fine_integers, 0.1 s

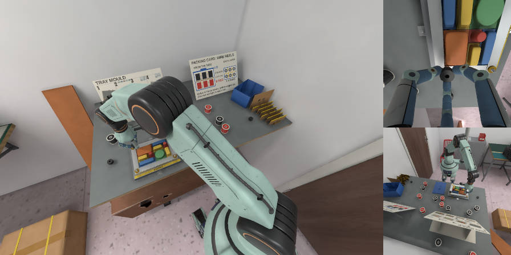R 496 316 912, -1 -1 -100, -84 54 0, 24, tips 0 -20 146, 18 10 146, -17 10 145. Base. Head -25 52. Camera 41 179 1521, 56 -26 -79, -42 -91 0
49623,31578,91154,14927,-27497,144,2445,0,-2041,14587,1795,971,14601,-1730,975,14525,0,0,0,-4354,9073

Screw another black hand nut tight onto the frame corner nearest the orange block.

49992,33073,90554,18327,-25461,88,946,0,-1165,14205,1032,391,14257,-841,305,14116,-1,15,0,-4358,9053
